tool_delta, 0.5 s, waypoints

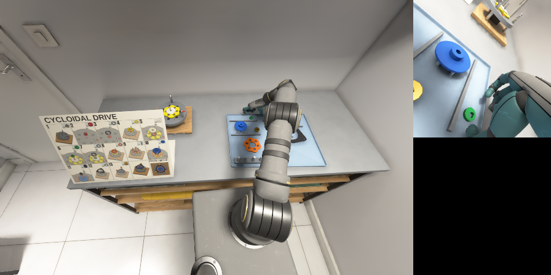R 241 662 579, 0 100 0, -97 0 24, 31, tips 13 9 91, 13 70 91, 5 36 62. Base. Head -6 57. Camera 690, 0 83 55, 100 0 0

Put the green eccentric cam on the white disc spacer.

R499500513500499503487t501507499i500493500m500500499 B500500500
